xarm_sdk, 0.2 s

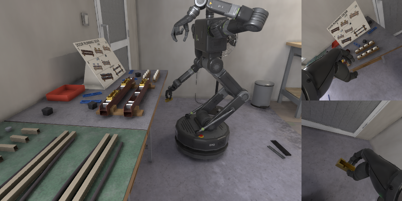R 270 -334 424, 0 0 -100, 57 -82 0, 19, tips 15 30 124, 23 64 126, 6 64 125, -10 42 56, -22 42 51. L 349 401 1105, 0 -1 -100, -98 18 -1, 33, tips 15 -23 124, 24 -71 125, 6 -71 125, -10 -40 66, -22 -39 60. Base. Camera 644 1535 1196, -8 -92 -38, -99 10 -3
right.set_servo_cartesian([269.5, -334.1, 424.4, 179.9, -0.1, 35.0])
right.set_gripper_position(166)
right.move_thumb(14.7, 30.2, 124.4)
right.move_index(23.4, 63.9, 125.6)
right.move_middle(5.9, 64.1, 125.5)
right.move_ring(-10.0, 42.3, 56.0)
right.move_little(-22.0, 41.7, 51.0)
left.set_servo_cartesian([348.7, 400.7, 1105.4, -179.7, -0.4, -100.2])
left.set_gripper_position(296)
left.move_thumb(15.1, -22.6, 124.2)
left.move_index(24.1, -71.2, 125.4)
left.move_middle(6.2, -70.9, 125.1)
left.move_ring(-10.2, -39.9, 66.0)
left.move_little(-21.7, -38.7, 59.7)
base.move(0.0, 0.0, 0.0)

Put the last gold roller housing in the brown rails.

right.set_servo_cartesian([269.6, -334.8, 424.0, 179.9, -0.1, 35.0])
right.set_gripper_position(36)
right.move_thumb(17.1, 54.7, 115.5)
right.move_index(21.6, 51.6, 121.7)
right.move_middle(5.3, 52.8, 120.7)
right.move_ring(-10.2, 42.5, 55.8)
right.move_little(-21.3, 40.9, 51.7)
left.set_servo_cartesian([348.6, 398.3, 1106.4, -179.6, -0.4, -100.1])
left.set_gripper_position(298)
left.move_thumb(14.9, -22.0, 124.3)
left.move_index(24.1, -71.1, 125.4)
left.move_middle(6.3, -71.6, 125.3)
left.move_ring(-10.3, -39.9, 66.0)
left.move_little(-21.4, -38.6, 59.7)
base.move(0.1, 2.9, 0.0)
